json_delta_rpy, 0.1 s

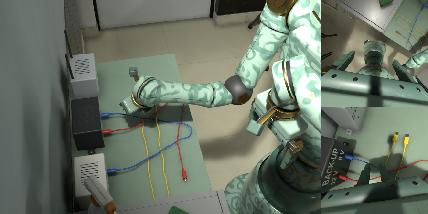R 485 -379 850, 8 -48 -87, -99 -16 0, 26. L 341 70 1151, 0 0 -100, 0 -100 0, 110. Base. Camera 774 387 1893, -28 -55 -79, -89 46 0

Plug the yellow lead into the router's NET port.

{"right": {"position": {"x": -8.4, "y": -10.6, "z": 0.3}, "rotation": {"roll": 0.1, "pitch": 0.0, "yaw": -4.0}}}
